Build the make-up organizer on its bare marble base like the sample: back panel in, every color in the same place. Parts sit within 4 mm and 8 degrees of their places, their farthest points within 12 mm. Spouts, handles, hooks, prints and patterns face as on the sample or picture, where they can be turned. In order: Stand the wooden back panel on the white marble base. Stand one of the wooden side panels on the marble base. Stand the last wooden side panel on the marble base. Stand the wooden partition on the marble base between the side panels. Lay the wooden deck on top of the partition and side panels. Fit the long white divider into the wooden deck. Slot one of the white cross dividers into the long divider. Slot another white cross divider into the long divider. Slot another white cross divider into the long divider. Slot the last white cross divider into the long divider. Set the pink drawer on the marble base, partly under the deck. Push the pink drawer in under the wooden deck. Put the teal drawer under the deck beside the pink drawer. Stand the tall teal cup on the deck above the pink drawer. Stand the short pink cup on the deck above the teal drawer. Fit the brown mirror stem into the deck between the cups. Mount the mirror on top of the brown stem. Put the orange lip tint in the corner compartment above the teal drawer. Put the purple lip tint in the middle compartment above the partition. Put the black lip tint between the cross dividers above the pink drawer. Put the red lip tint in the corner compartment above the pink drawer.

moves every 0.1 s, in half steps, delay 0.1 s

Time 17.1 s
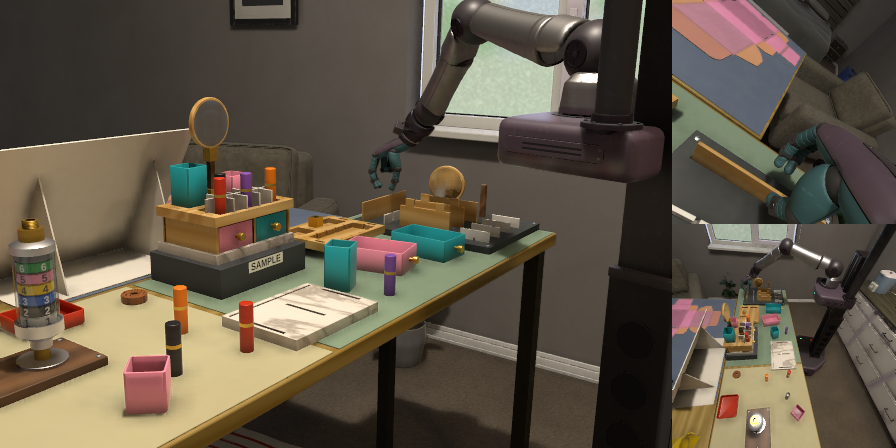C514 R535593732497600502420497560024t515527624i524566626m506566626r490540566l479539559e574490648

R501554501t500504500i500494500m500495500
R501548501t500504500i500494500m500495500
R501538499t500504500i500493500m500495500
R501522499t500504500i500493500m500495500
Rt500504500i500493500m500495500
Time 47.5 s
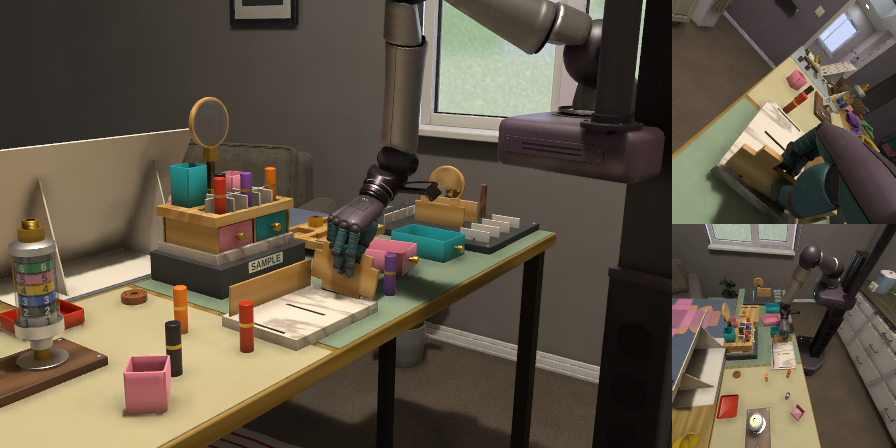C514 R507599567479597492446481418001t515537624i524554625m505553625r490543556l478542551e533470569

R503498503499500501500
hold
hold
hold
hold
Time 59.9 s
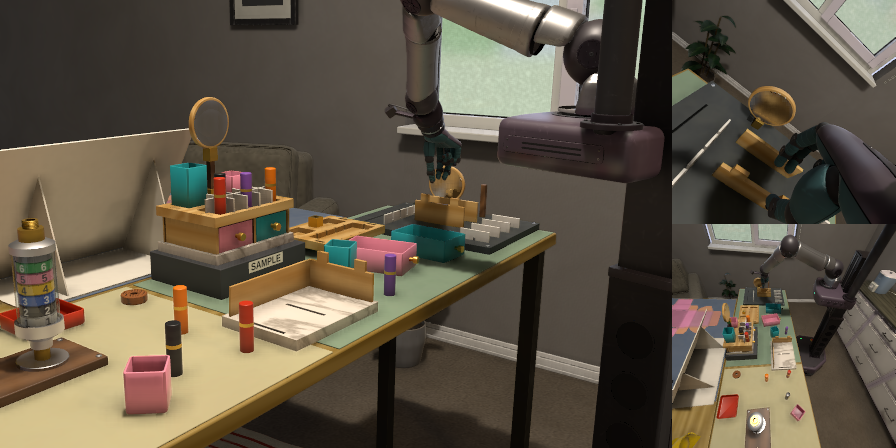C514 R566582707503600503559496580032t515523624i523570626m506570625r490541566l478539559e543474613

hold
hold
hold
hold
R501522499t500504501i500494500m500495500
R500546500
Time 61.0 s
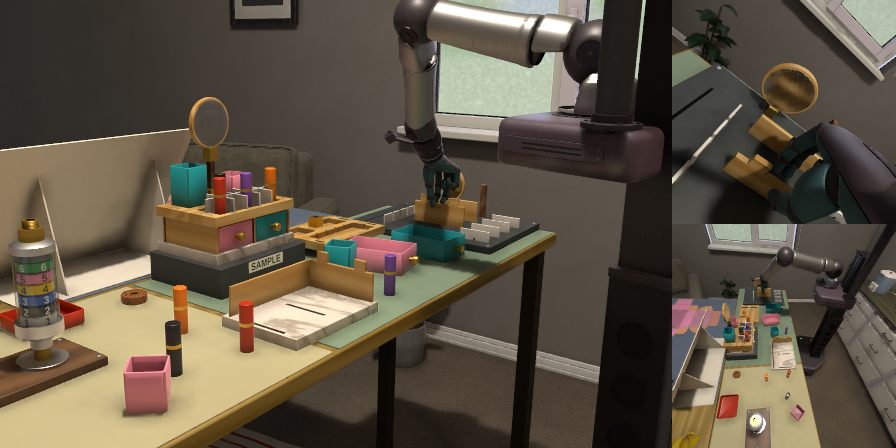C514 R566600708503600503560496580014t515531625i523559626m506562625r490541566l478539559e541491618

Rt500505500i500494500m500495500
R503504500t500506500i500493500m500495500
Rt500506500i500498499m500495500
Rt500501500m500495500
Rt500505498i499495498m500499499
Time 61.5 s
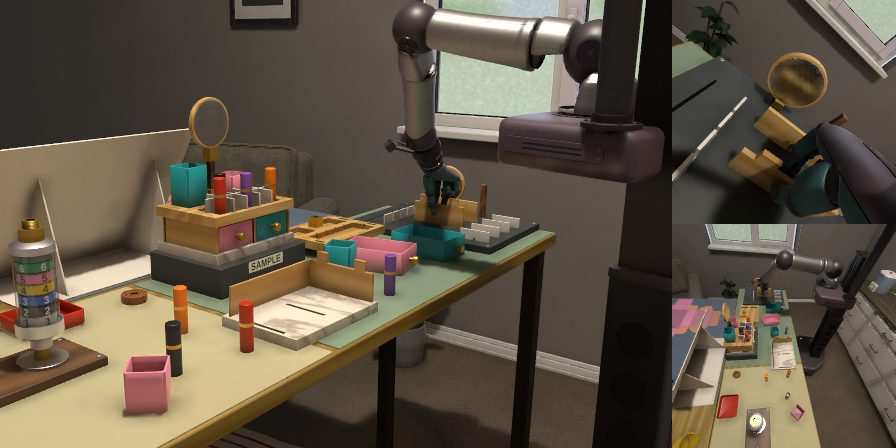C514 R567603709502600503560496580004t515536625i524554627m506555626r490541566l478539559e541492618

Rt501512496i498491498m500497498r500500498l501500499
Rt501518493i498488496m500494496r500500497l501500497
Rt502519493i497488496m500493496
R501498499r500500497
R501488499r500500497l500500498
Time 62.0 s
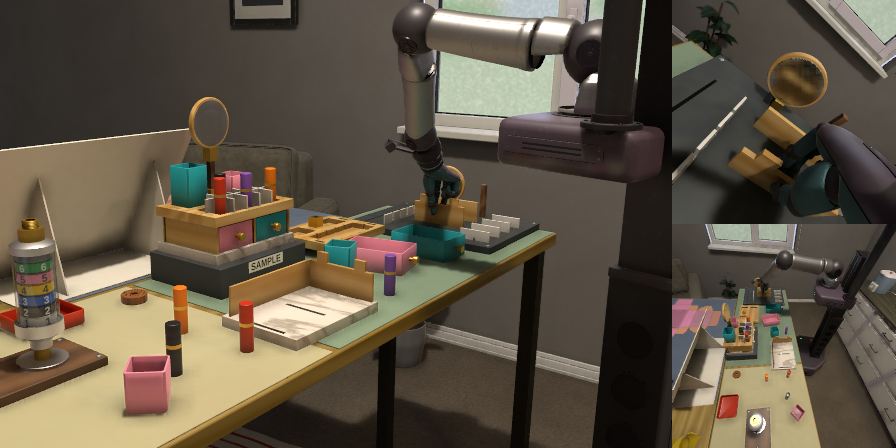C514 R567603708502600503560496580001t516537625i524553626m507554625r490540563l479540557e541493618

R501478499l500500498
R501466499i497488495r500500497l500501498
R501460499
R503468500m499494497r500501497l500501498
R503480500
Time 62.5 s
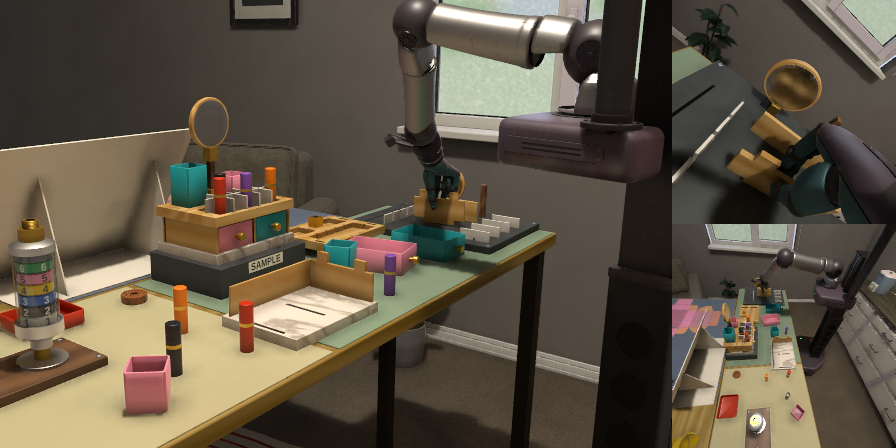C514 R566599708502600503560496580001t515537625i524552626m507554625r491540559l479540554e541489618

hold
Rt503519493i498490496m499493496r499501498l500501498
hold
hold
R498476490
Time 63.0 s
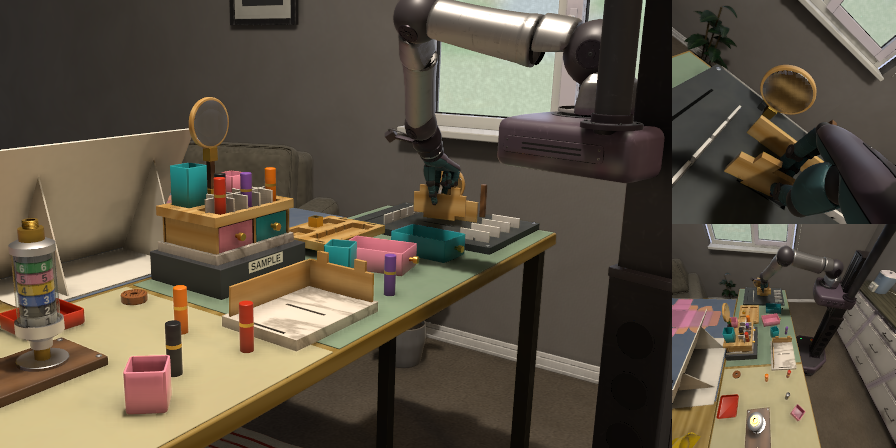C514 R567596708502600503560496580001t515537625i525552626m506555625r490542556l478542551e541487617

R496452478500498500500
R487436447499490501500
R480436416499482501500
R475448392496470502500
R473460382494460503500
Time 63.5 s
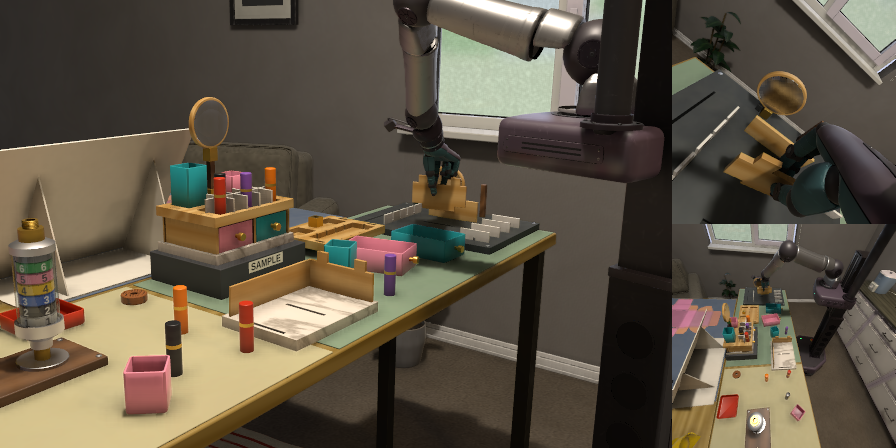C514 R565588702502600503556497583001t515537625i525552626m506555625r490542556l478542551e540477611

R474472384492454503500
R474480389492452503500
R476486393489452503500
R475490395489452503500
R475492398486452503500
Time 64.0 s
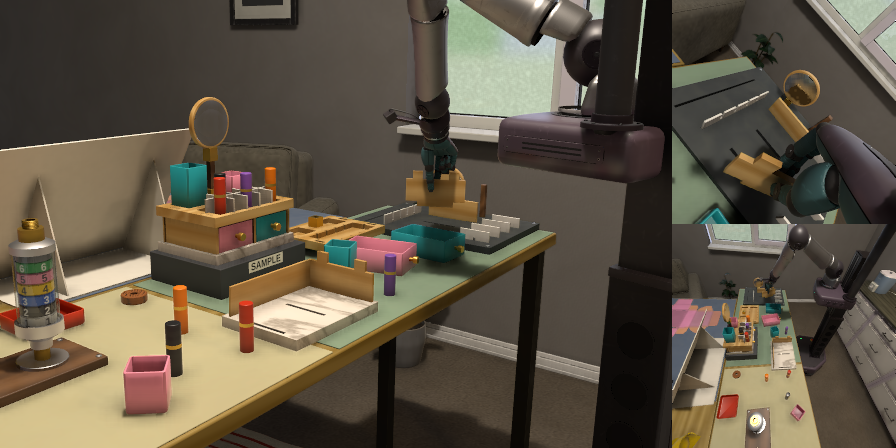C514 R558582676500600498525502597001t515537625i525552626m506555625r490542556l478542551e544457598

R475492398486452503500t504519493i496490496m499492496r500501500
R472492398486452501500
R472492398486452501500
R469494398486452501500e531458485
R468494399484452499500
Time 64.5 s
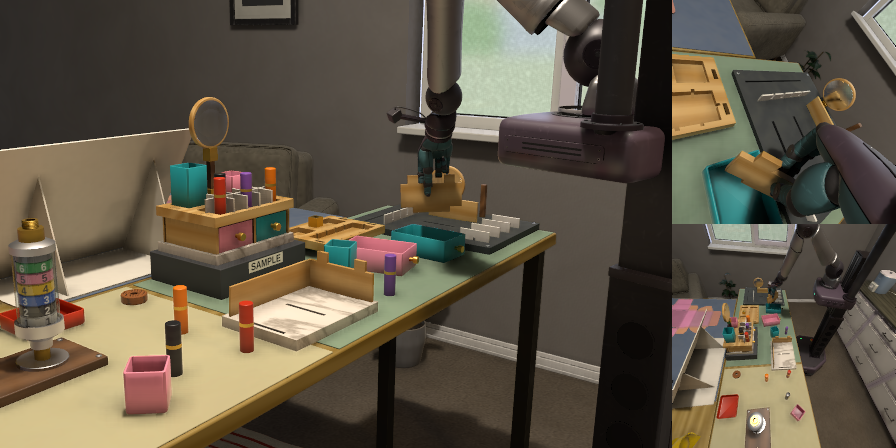C514 R553581657501599489495511599001t515537625i523553626m506554625r490543556l478542551e550448595

R466494401486452498500
R466492401484452496500
R464492401486452495500
R464492401486452495500
R461494401487452493500
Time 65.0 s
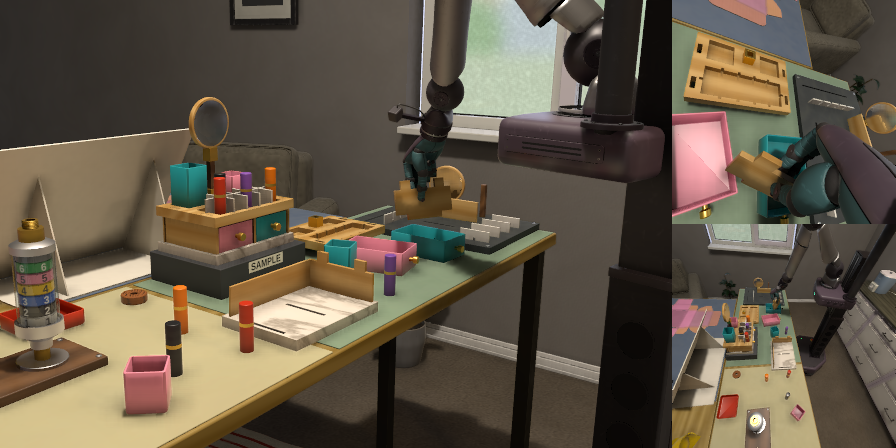C514 R545579634509598480460522589001t515537625i523553626m506554625r490543556l478542551e557440591

R459494400487452493500
R455494401488452495500
R455492401490452493500
R454492403490452493500
R452492401491452492500
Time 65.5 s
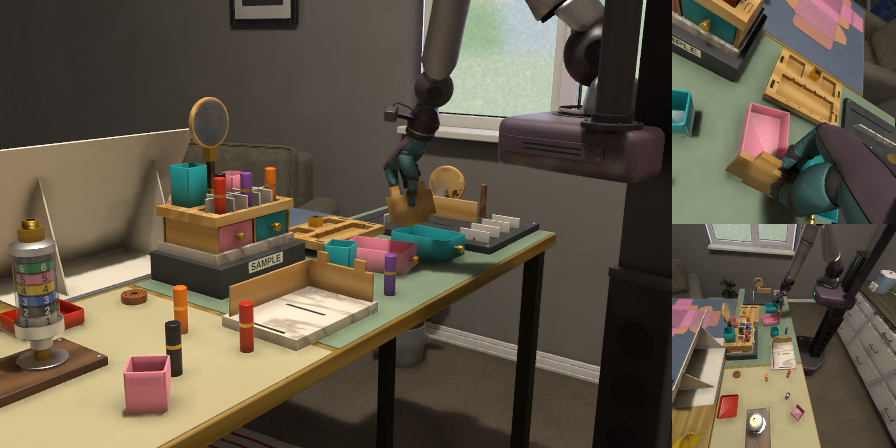C514 R537578616520595478436530571001t515537625i523553626m506554625r490543556l478542551e560436589

R449492401493452493500
R447492402494452492500
R447492402495450493500
R445494403495450493500
R442494403497450494500
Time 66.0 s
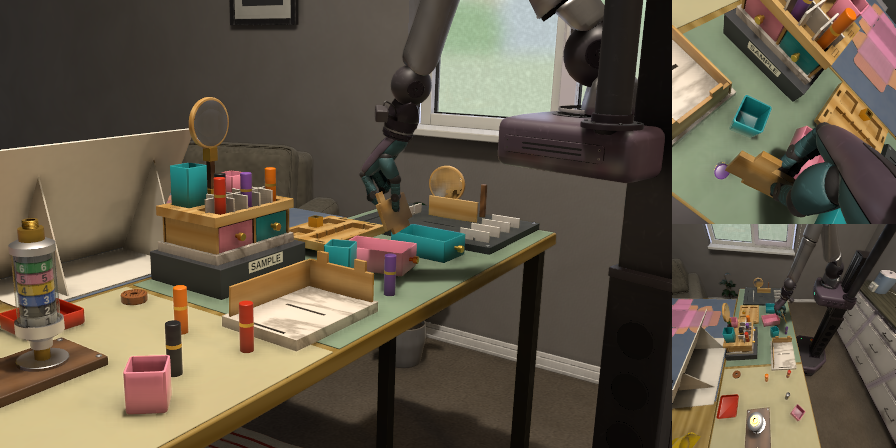C514 R525577594534593483417538540001t515537625i523553626m506554625r490543556l478542551e560435586

R440492403497452494500e485516508
R440492403498452496500
R438492405497452497500
R436492408499450499500
R434492409497450500500
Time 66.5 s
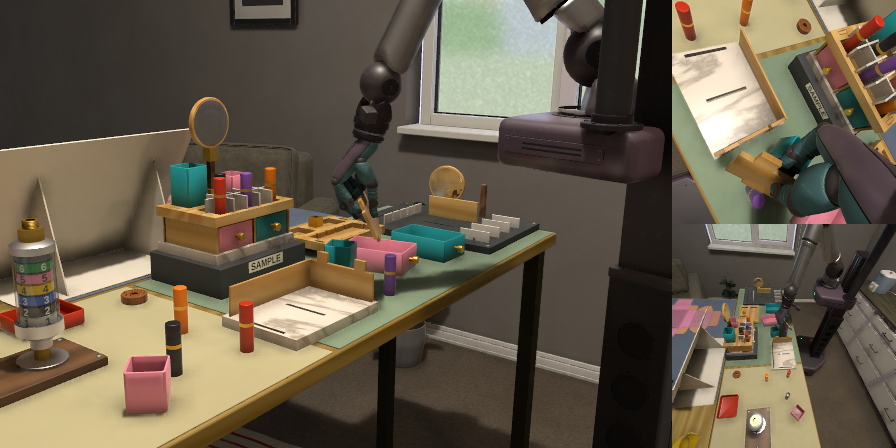C514 R514576577541591494410542512001t515537625i523553626m506554625r490543556l478542551e557438587

R436492411499452504500
R437492412498452509500
R439492416496454516500
R443492420494456521500
R448494427493460526500
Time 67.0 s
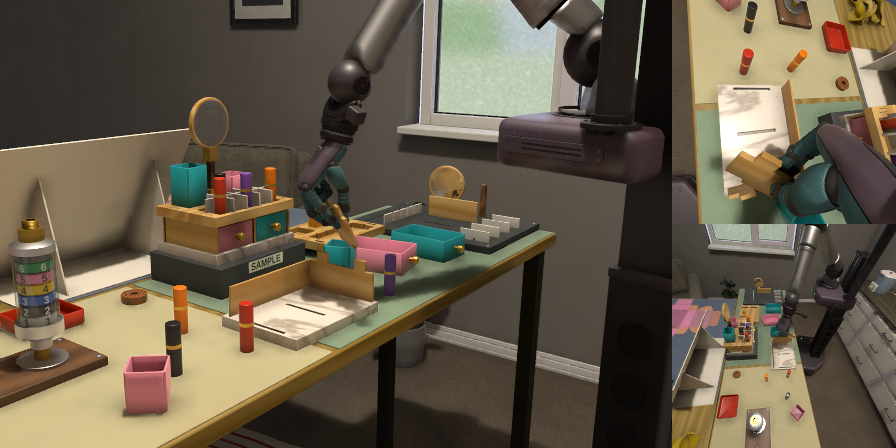C514 R500575559538592507410539480001t515537625i523553626m506554625r490543556l478542551e551444586

R451498430490460529500
R452502434487462529500
R454506435484462529500
R452510437481464529500
R454518435481464529500
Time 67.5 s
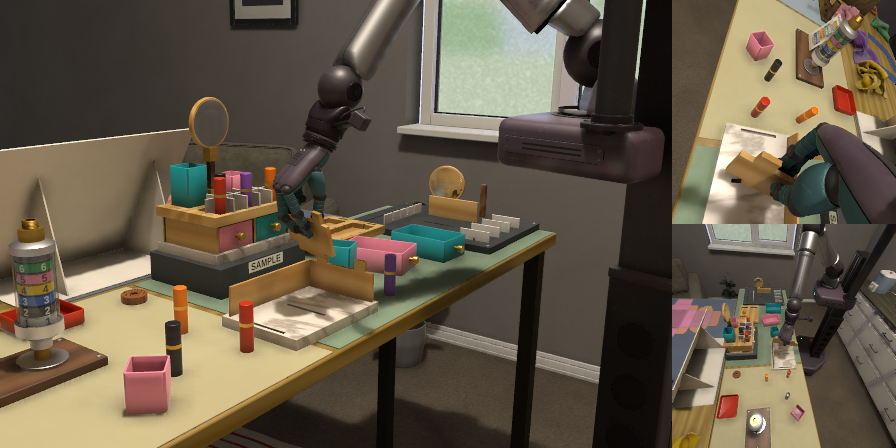C514 R487575543515598508415517450001t515537625i523553626m506554625r490543556l478542551e546451587

R448534430483464525500
R443554426484464520500
R448578436486470515500
R460592449492478509500
R476590470
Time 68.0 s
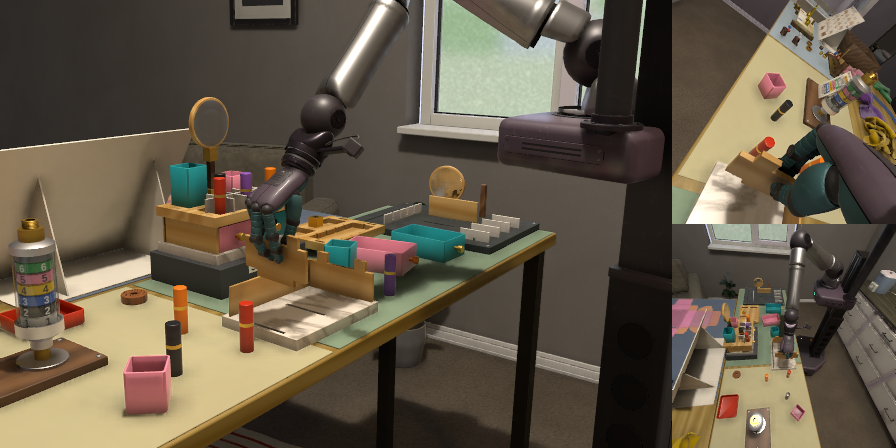C514 R475585529500600498429499430001t515537625i523553626m506554625r490543556l478542551e535473595

R491576483
R498548493
R501524499499500501500
R503506500
hold
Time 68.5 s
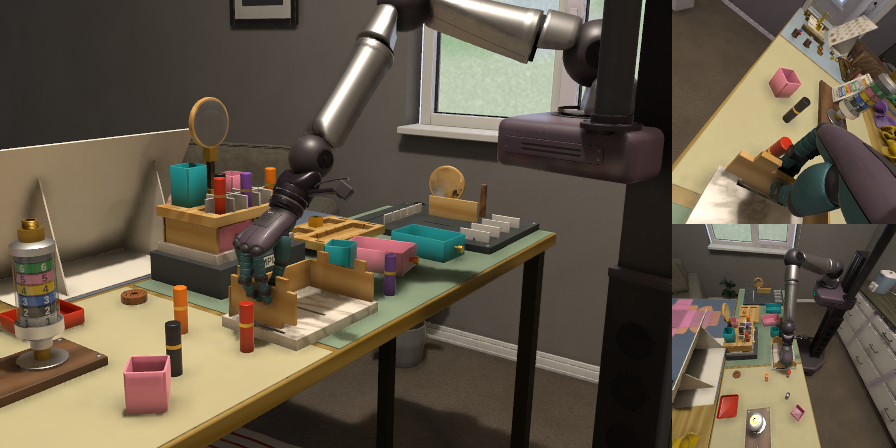C514 R473598526499600497431498427001t515537625i523553626m506554625r490543556l478542551e532482594

hold
hold
R506498500500498500500
R507498501499496499500
R507500501
R504502501
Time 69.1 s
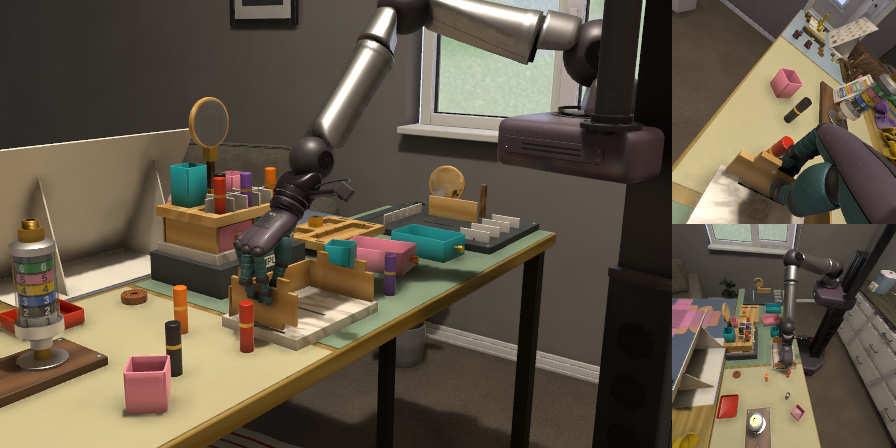C514 R473598526499600497432497426001t515537625i523553626m506554625r490543556l478542551e532483595

R503504500t505519493i498489496m500493497
R503504500
R503504500
R503506500
R503508500
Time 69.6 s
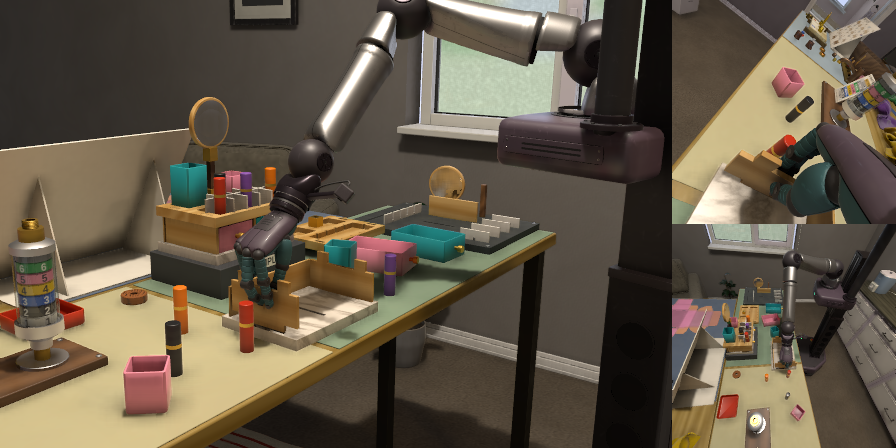C514 R474599526500600496433497426001t516537625i524553626m507555625r490543556l478542551e532485597

R504510498
R504512498
R503516500
R503498500
R503496503
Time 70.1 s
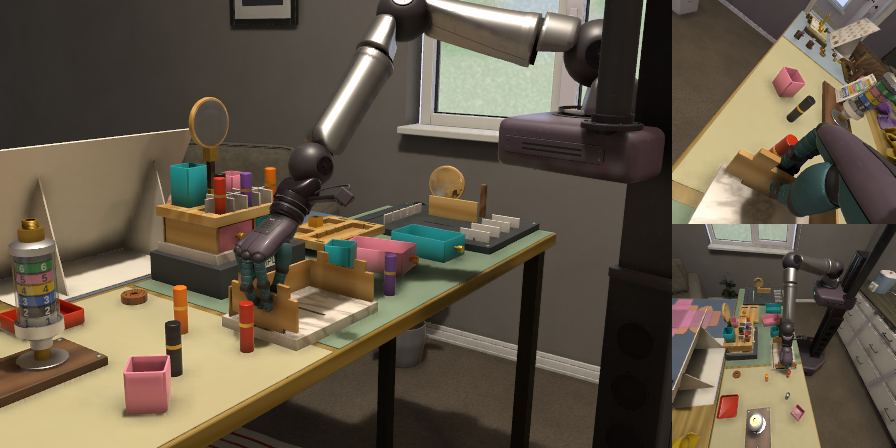C514 R473600525499600496433497426001t516537625i524553626m507554625r490543556l478542551e532487596

hold
hold
hold
hold
Rt504523491i496486494m499490495
R503498503497498500500t505530486i495483492m499487493
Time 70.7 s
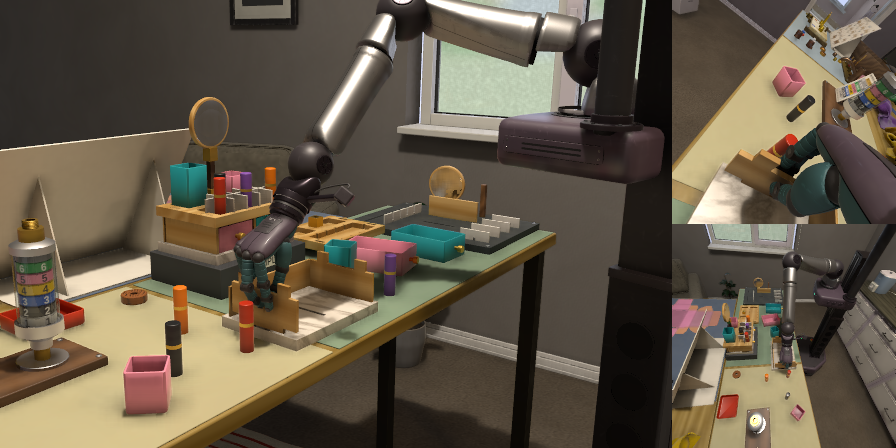C514 R473600526500600496433497426001t516537625i525553626m507555625r490543556l478542551e532486596

R503498506494498500500t505531485i495482492m499486493
R503502506494498500500
R502504504i496482492m496486492
R500508503
R500512503
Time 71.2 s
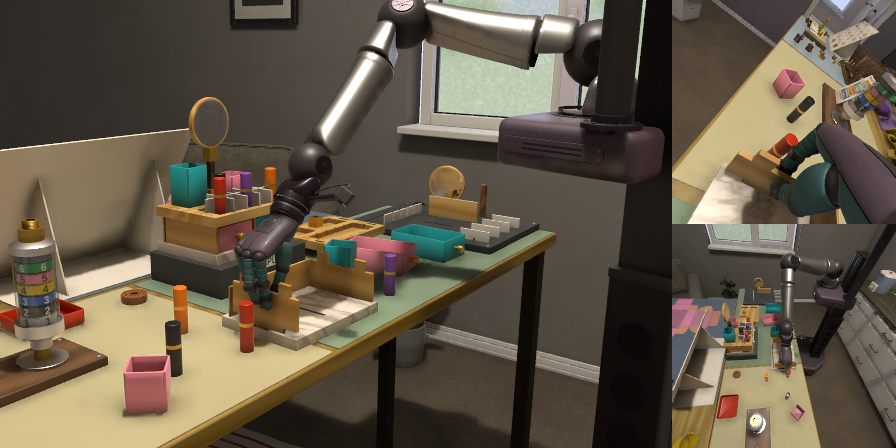C514 R474600526500600493434495425000t516538624i522552626m509553625r490543556l478542551e533490601

R503514503
R504518501500500500500
R504522501
R504522501
R504522501t504532485i495484493
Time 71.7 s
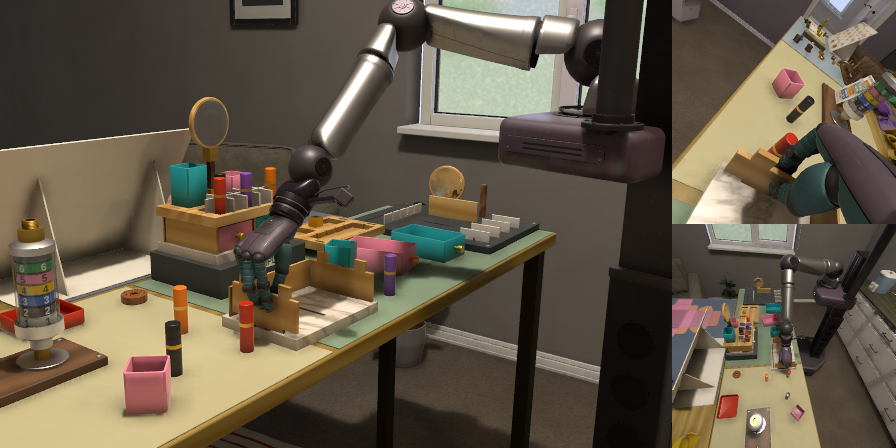C514 R473601526499600493433494426000t517537624i525552626m509553624r490543556l478542551e532491601

Rt502532485i495483492m496488494
hold
R504518504
hold
hold
R502518507497500497500
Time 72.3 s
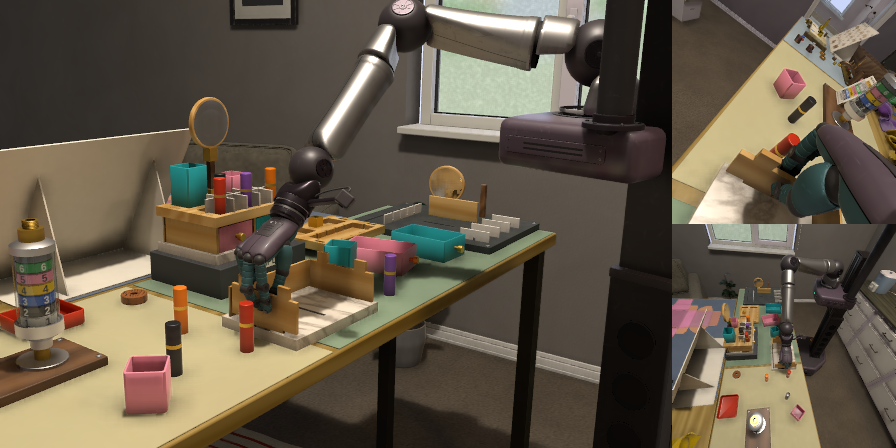C514 R474601526499600493434494425000t514538624i520552626m505554624r490543556l478542551e532491601

R500518508494500497500
R500518508494500497500
R502522507
R502526507
R502528507
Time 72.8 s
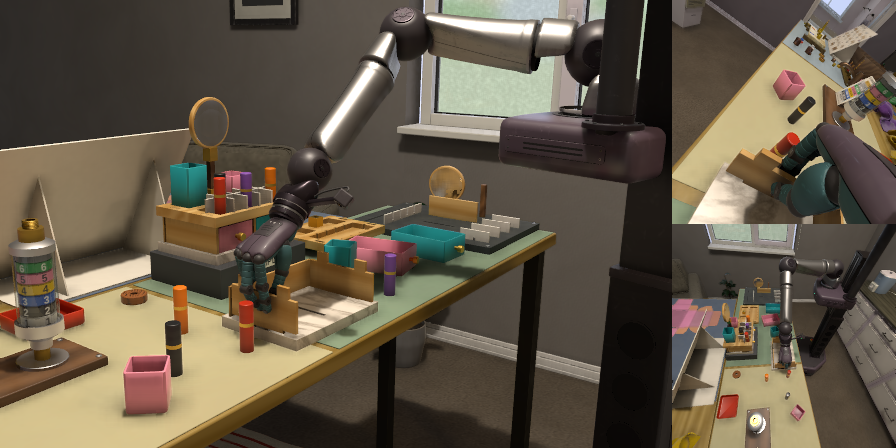C514 R473601526500600490434492425000t514538624i520552626m505554624r490543556l478542551e533496605

R503530506
R503532506
R503534506
R502534504
R503532506500500497500
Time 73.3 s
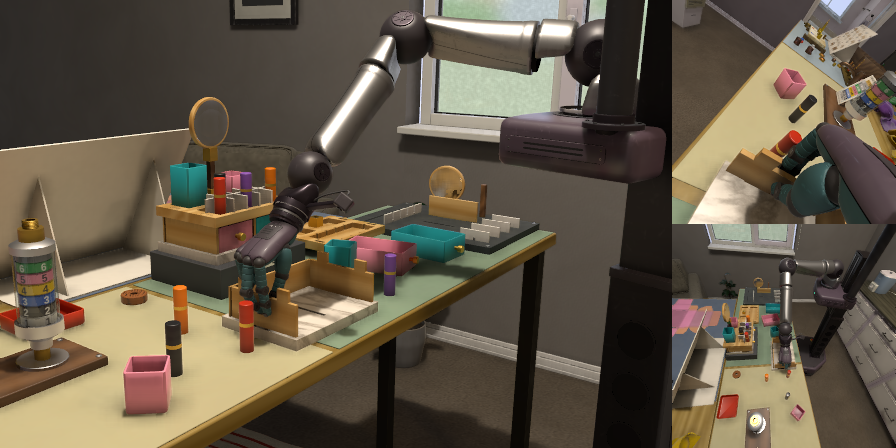C514 R473603526499599490434492425000t514538624i520552626m505554624r490543556l478542551e533497605

hold
hold
hold
R503518506t503523491i500486494m500491495
R503502506t501507498i500496499m500497499
R503480506t500499500i499501500m500501500
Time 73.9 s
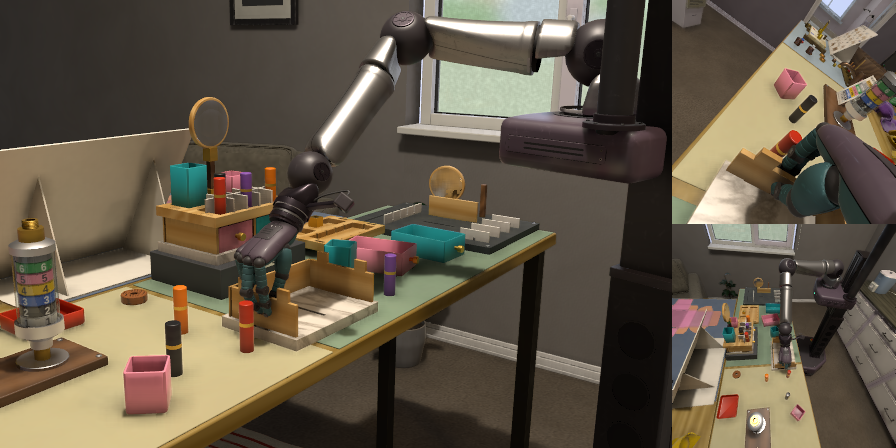C514 R473603526500600490434492425001t515538624i521553626m505554624r490543556l478542551e533497605

R503454506t500496500i499503500m500503500
R503418508t500495500i499505500m500505500
R511390515500504500500t500492500i501513500m500509500r500498503l500499501
R527386539500508500500t500495500i502509500m501506501r500498506l501498505
R541396565500516500500t500498500i503504499r500499504l500498504
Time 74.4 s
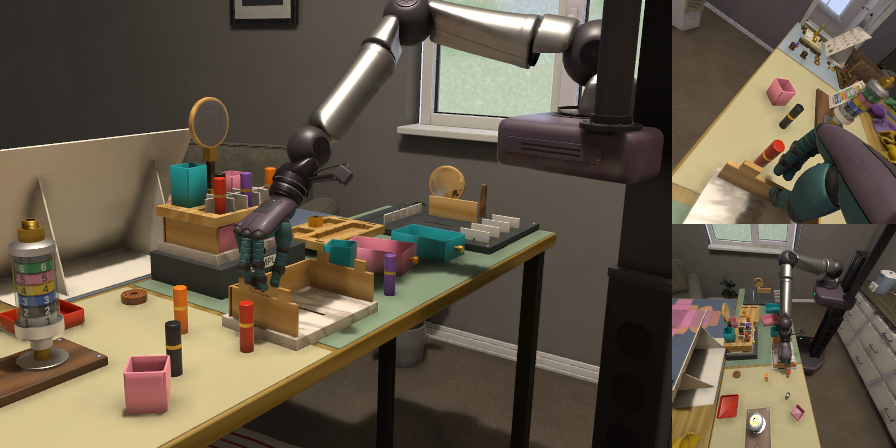C514 R474590528501600490433493426017t514530625i520562626m505562625r490541558l478541552e535488607

R556422593500526500500i503499499r500500503l500500504
R562444607500536500500r500500502l500499504
R567466608501544499500l501499504
R562478607501548499500r500500502
R559486604503550500500r500500502
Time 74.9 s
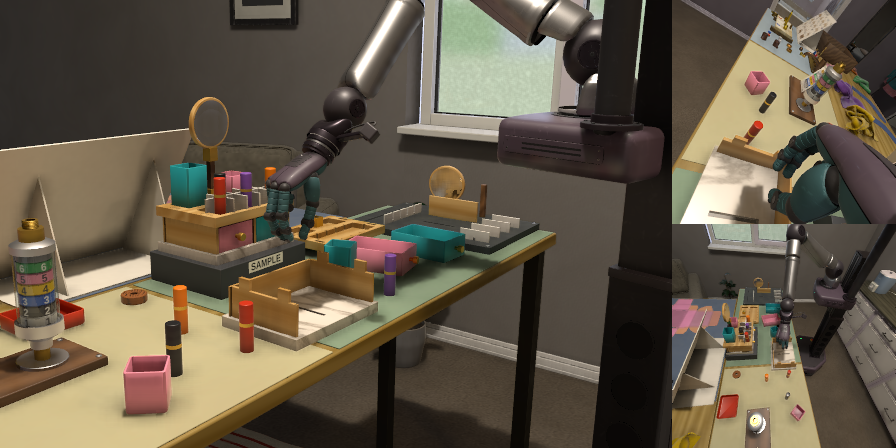C514 R485576547499600490419493442019t515530624i523563625m506563626r490541563l478539559e547461608

R556490604503550500500r500500502
R556494604503550500500r500500502
R558496602503550500500
R556498601503550500500
R558500600503550500500
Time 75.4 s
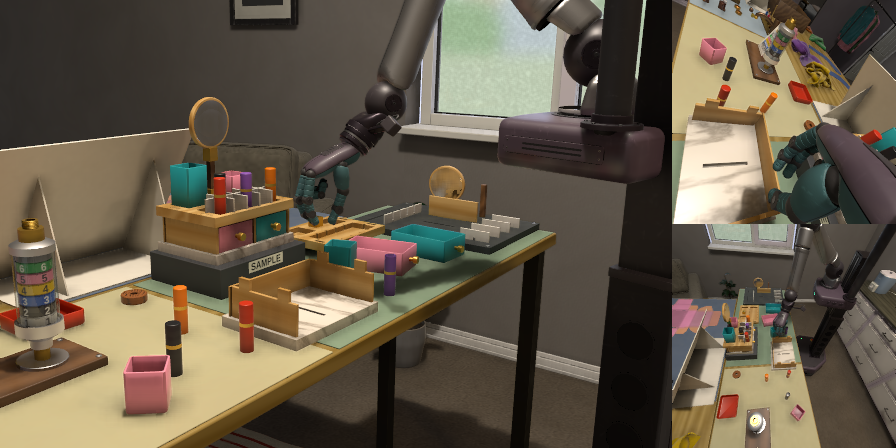C514 R497575570495600493403494477019t515530624i523563625m506563626r490541565l479539559e555443595

R558500600503550500500
R559500601503550500500
R559500601503550500500
R559500601501550499500e510490495
R558502600501550499500e507492498
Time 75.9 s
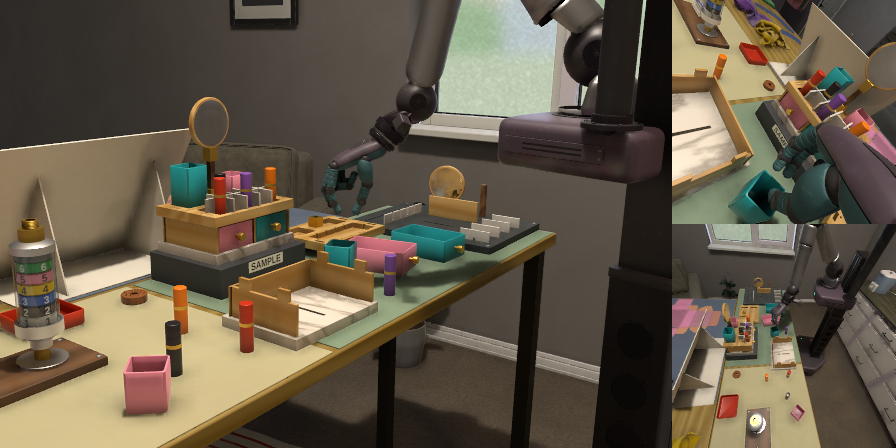C514 R508575591493600496401494513019t515530624i523563625m506563626r490541566l479539559e558440594

R558500600501550499500
R558500600503550500500
R558500600501550499500
R558500600501550499500
R558500600501550499500
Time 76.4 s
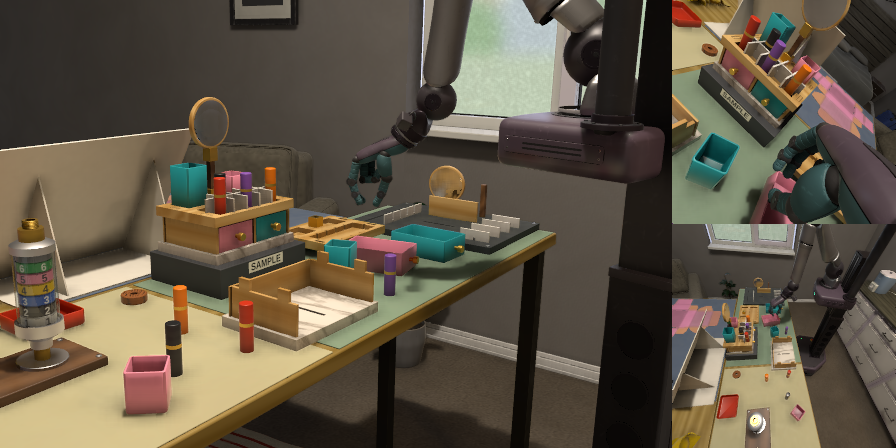C514 R518576610493600498410495543019t515530624i523563625m506563626r490541566l479539559e559439595

R558500600501550499500
R559500601501550499500
R559500601501550499500
R558500600501550499500
R558500600501550499500
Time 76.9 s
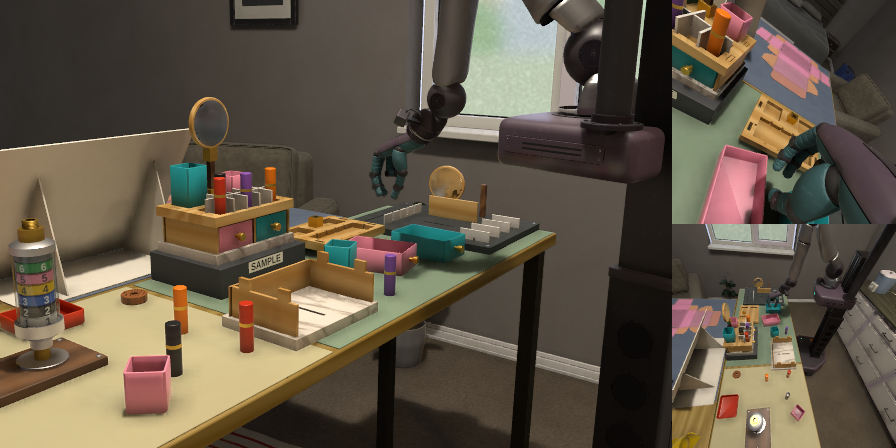C514 R530576630494600501431495572019t515530624i523563625m506563626r490541566l479539559e561439599

R556500601501550499500
R556500601501550499500
R556500601501550499500
R558500600501550499500
R558500600501550499500
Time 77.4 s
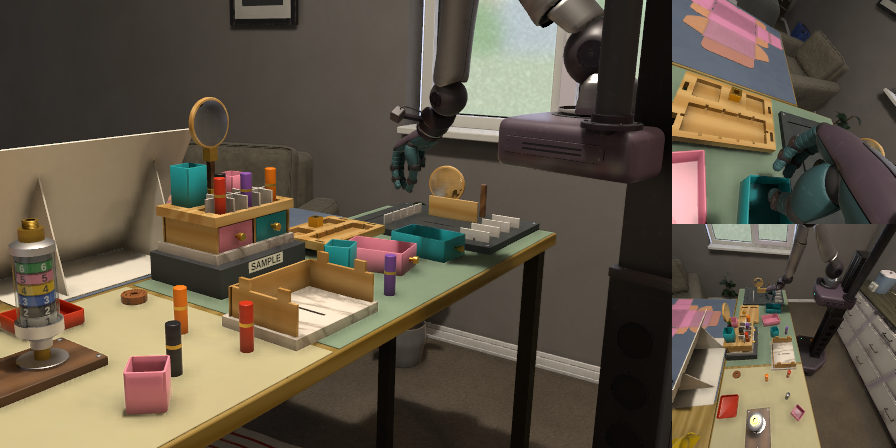C514 R542576653496600503463496593019t515530624i523563625m506563626r490541566l479539559e561441604

R558500600501550499500
R558500600501550499500
R558500600500550497500
R555500600499550499500
R555498600500550500500
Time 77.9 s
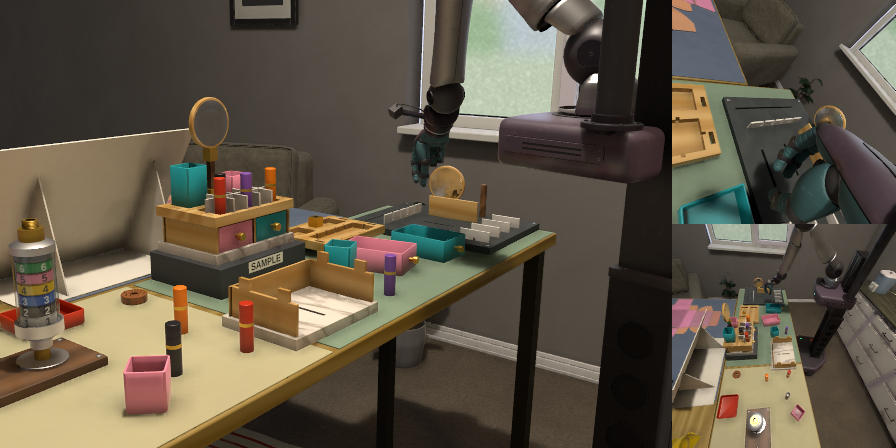C514 R554577674499600504498496600019t515530624i523563625m506563626r490541566l479539559e556447606

R556500601501550499500
R558500600501550499500
R556500601500550497500
R555502603500550500500
R556506604500548500500
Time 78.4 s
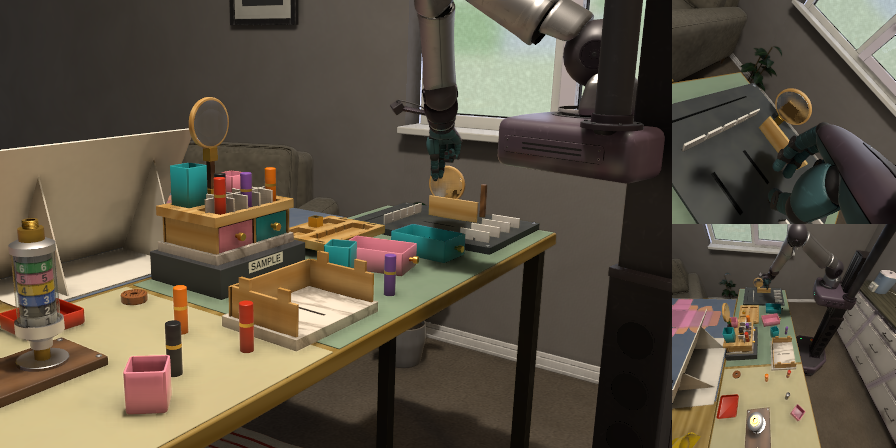C514 R564577693501600503530497595019t515530624i523563625m506563626r490541566l479539559e545460605

R561514611501546499500
R565524615500542497500
R562542609500532497500
R556556595500522500500
R541564565
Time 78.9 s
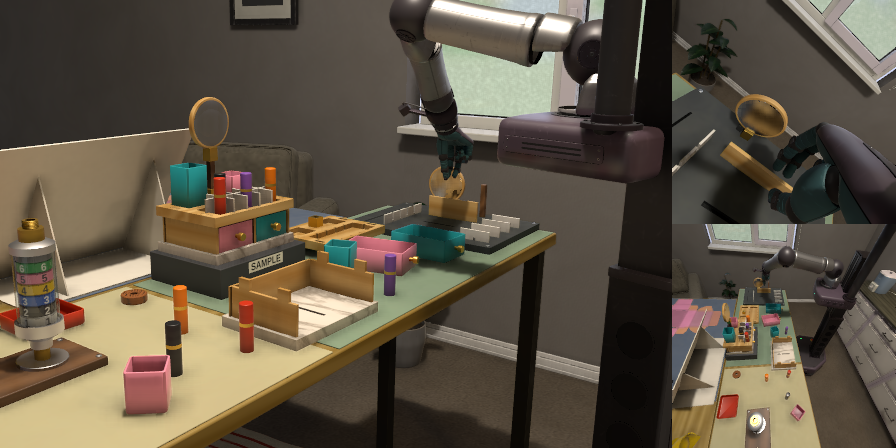C514 R576582715502600503557497582019t515530624i523563625m506563626r490541566l479539559e539486613

R526562537501506501500
R512544514
R504524504
hold
hold
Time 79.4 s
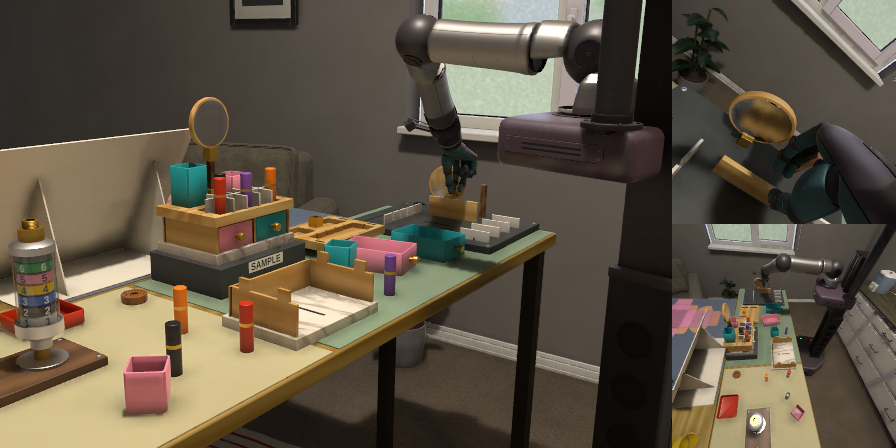C514 R580592722502600503560497580019t515530624i523563625m506563626r490541566l479539559e543498622

hold
R501516499t500499500i500501500m500501500
R501534499
R501550499
R501556499
R504548498
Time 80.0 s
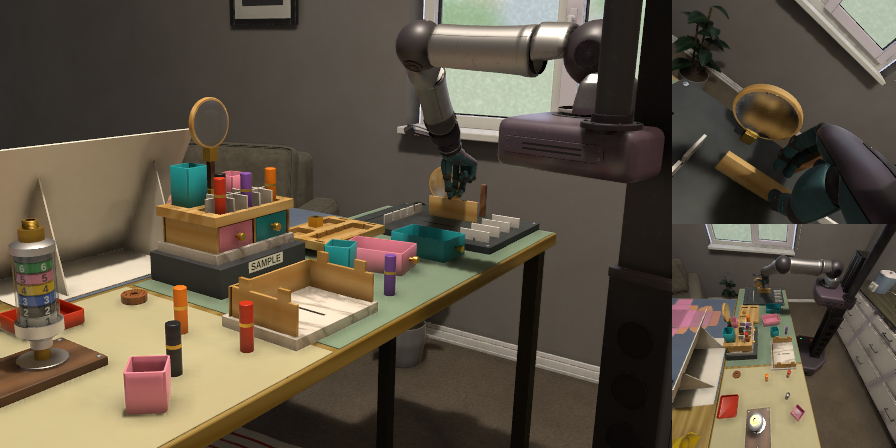C514 R580596722502600503560496580020t514529625i524564625m506564626r490541566l479539559e543501623

R503538497
R503522497
R501512499
hold
hold
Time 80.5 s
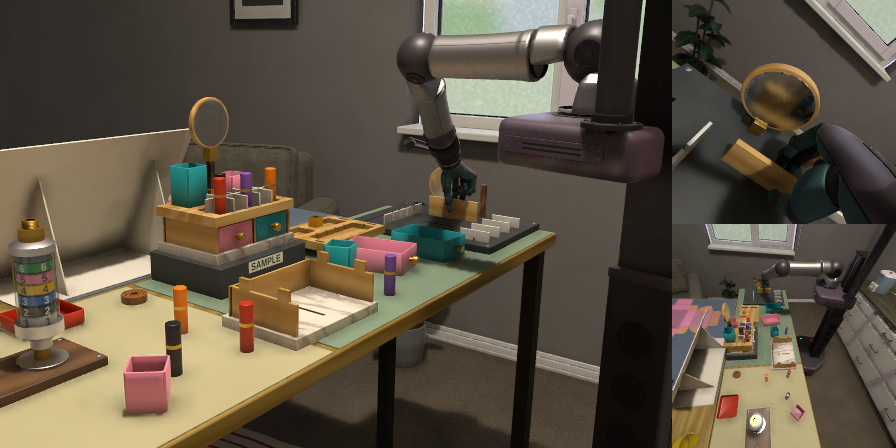C514 R580603722502600503560496580020t514529625i524564625m506564626r490541566l479539559e544507624

hold
hold
Rt501506500i500495500m500494500
hold
Rt500506500i500495500m500494500
Rt500505500i500495500m500494500
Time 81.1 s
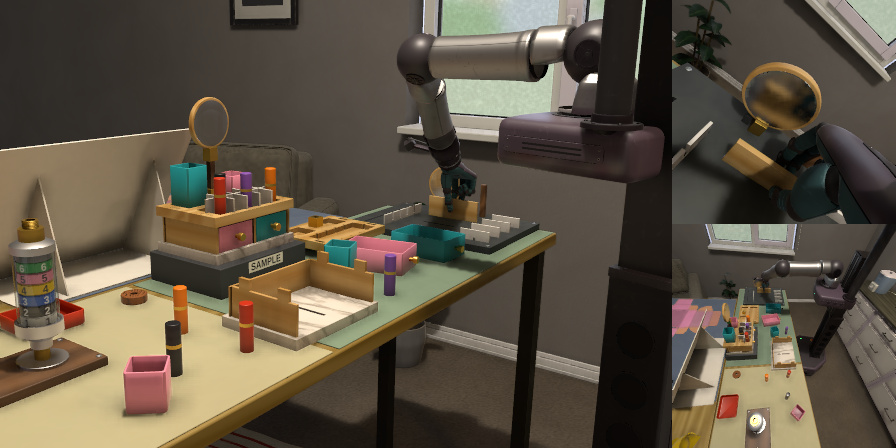C514 R580604722502600503560496580010t515534625i524560625m506558626r490541566l479539559e544507624

Rt500505500i500495500m500494500
Rt500505500i500494500m500494500
Rt500500499i500494500m500499499
Rt500506498i500498499m500497498
Rt501513495i499496497m500494496r500500498l500501498
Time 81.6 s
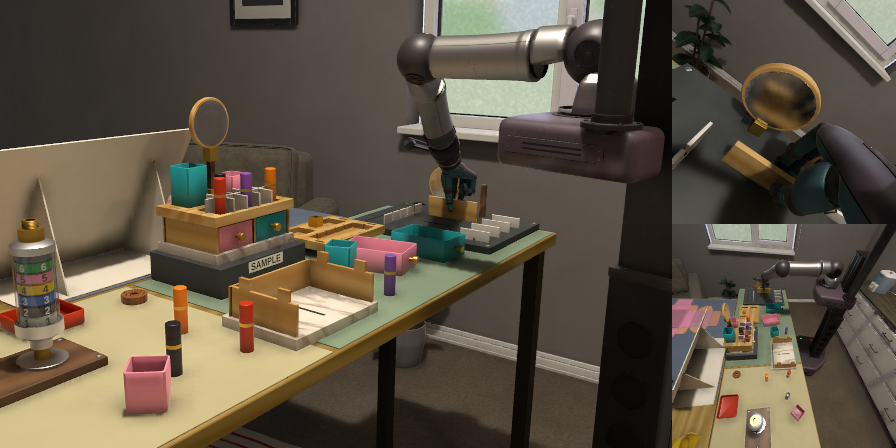C514 R580604722502600503560496580004t515536625i524554626m506555626r490541566l479539559e544507624

Rt502519493i498494496m499491495r500500497l501500497
R501492499t502519493i498492497l501500497
R501482499m499491496r500500497l501501497
R501470499r500500497l501500498
R501460499l500500498
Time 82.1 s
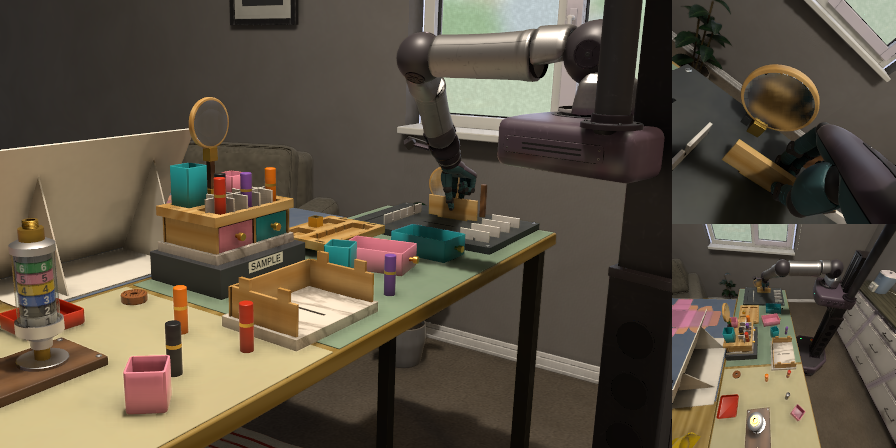C514 R580602722502600503560496580001t515538624i524554625m506554626r490541561l479540555e544505624

R501462499r500500497l500500498
hold
Rr500501497l500501498
hold
hold
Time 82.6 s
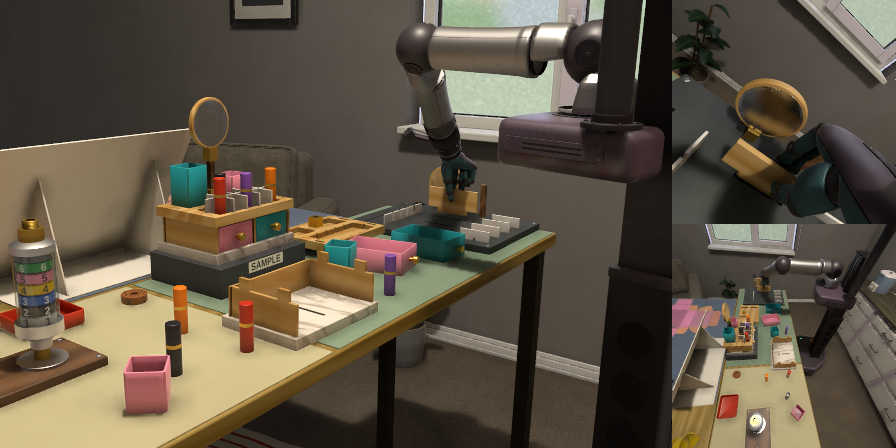C514 R579597722502600503560496580001t515538624i524555626m506554626r490541557l479540552e543502623

R500474492r499501499l500501499
R496452478
R488436448
R480436419t502517494r500501499
R473446391
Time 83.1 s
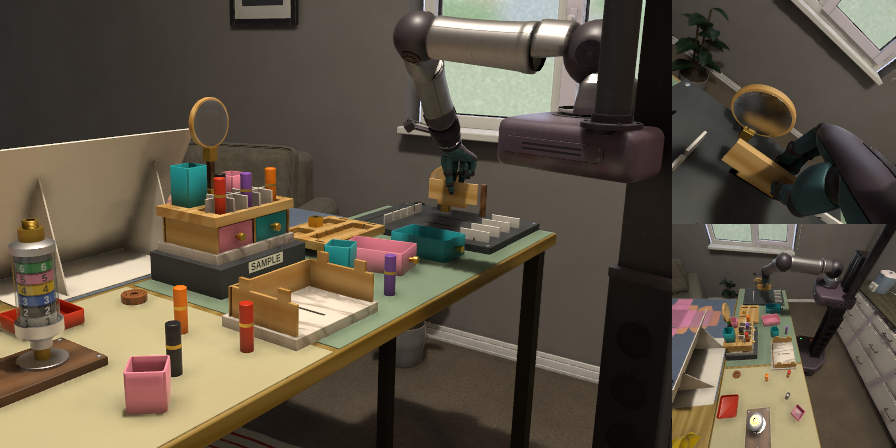C514 R578590717502600503560496580001t515538624i524555626m506554626r490542557l478541551e542496620

R468458375
R466470365499500499500e454460379
R466478363e460472376
R466484363e465478370
R466488363e474478367
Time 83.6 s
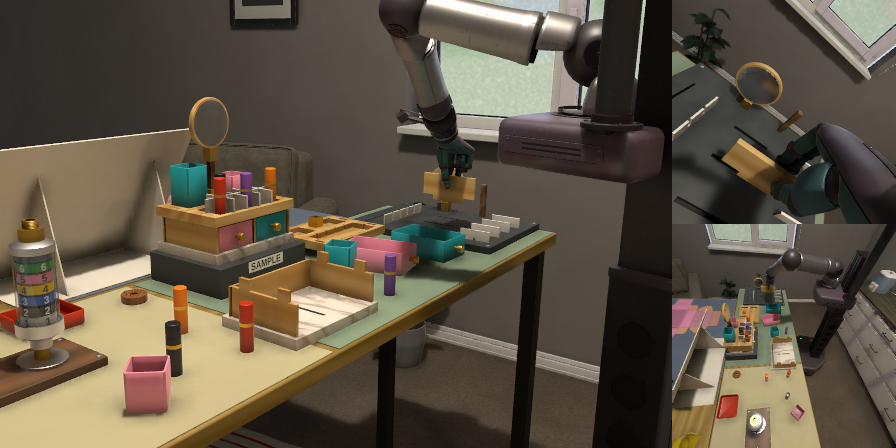C514 R571583692502600503560496580001t515538624i524555626m506554626r490543556l478541551e533484599

R466490363
R463492363
R462490364
R458490366
R455490366
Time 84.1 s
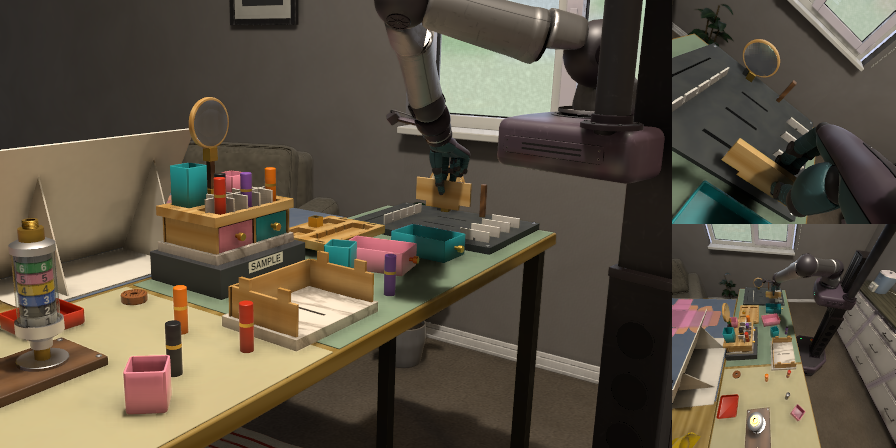C514 R563581663502600503560496580001t515538624i524555626m506554626r490543556l478541551e529481570

R454492367
R450492369i498491496
R448492370
R444492372500502500500e564526352
R441490372
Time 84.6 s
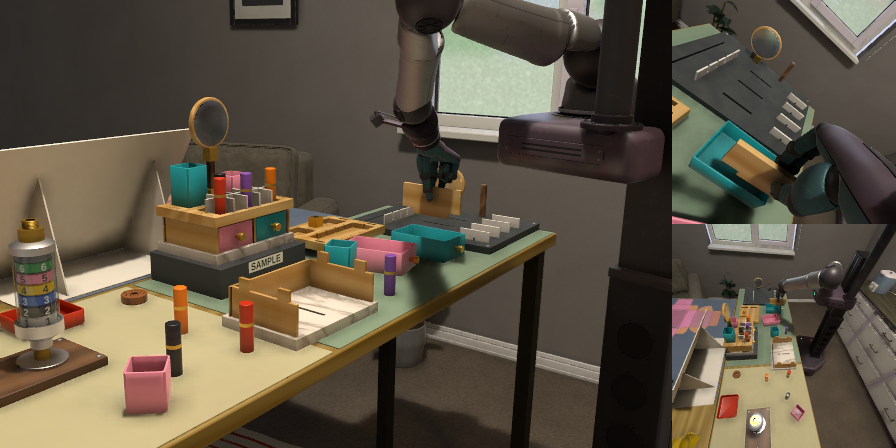C514 R551579634502600503560496580001t515538624i524554625m506554626r490543556l478541551e538484532

R437490374
R434490374
R430492378
R429492380e568510427
R423492383e561514437
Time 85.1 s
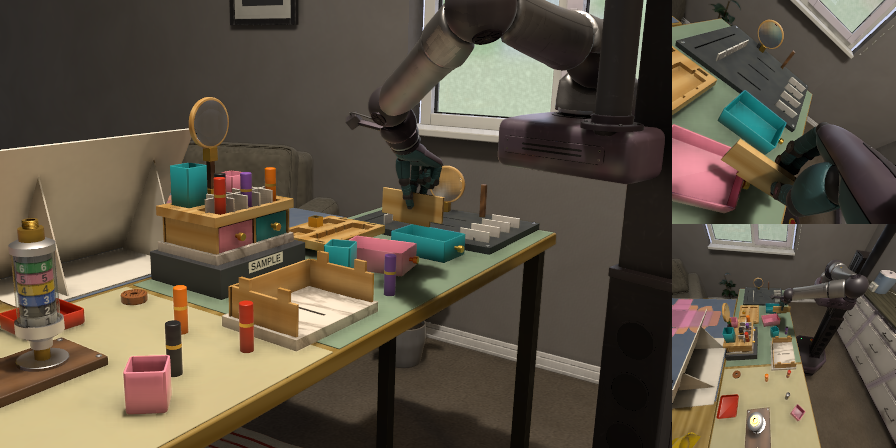C514 R539578611503600504560496580001t515538624i524554625m506554626r490543556l478541551e550487513

R420490383
R416490387
R415492389
R412492392e519516482
R411492393
